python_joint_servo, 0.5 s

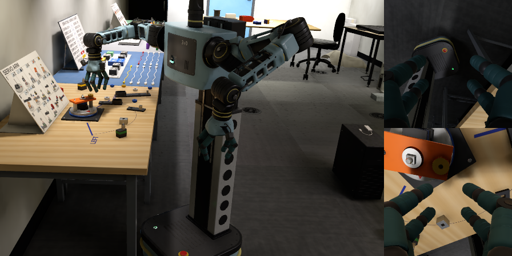R joints 97 108 -104 129 -91 86 0, 300 -404 133, -3 8 -100, -93 -37 0, 36, tips 18 -26 131, 19 26 131, -19 26 131, -19 -26 131. L joints 31 120 -55 123 114 -62 163, 280 437 136, -6 -17 -98, 94 -34 0, 54, tips 19 35 131, 19 -35 131, -19 -35 131, -19 35 131. Torso joints 701. Base. Camera 1052 1287 674, -58 -73 -37, -80 60 6
right.servo_j([1.695, 1.888, -1.807, 2.254, -1.595, 1.501, -0.005])
right.gripper.move(0.036)
right.move_thumb(0.018, -0.026, 0.131)
right.move_index(0.019, 0.026, 0.131)
right.move_middle(-0.019, 0.026, 0.131)
right.move_ring(-0.019, -0.026, 0.131)
left.servo_j([0.534, 2.101, -0.957, 2.146, 1.995, -1.089, 2.837])
left.gripper.move(0.054)
left.move_thumb(0.019, 0.035, 0.131)
left.move_index(0.019, -0.035, 0.131)
left.move_middle(-0.019, -0.035, 0.131)
left.move_ring(-0.019, 0.035, 0.131)
torso.move(0.701)
base.move(0.000, 0.000, 0.000)

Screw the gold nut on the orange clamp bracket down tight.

right.servo_j([1.674, 1.884, -1.785, 2.254, -1.632, 1.576, -1.055])
right.move_ring(-0.019, -0.026, 0.132)
left.servo_j([0.534, 2.101, -0.958, 2.146, 1.995, -1.088, 2.837])
left.move_index(0.019, -0.035, 0.132)
left.move_middle(-0.019, -0.035, 0.132)
left.move_ring(-0.019, 0.035, 0.132)
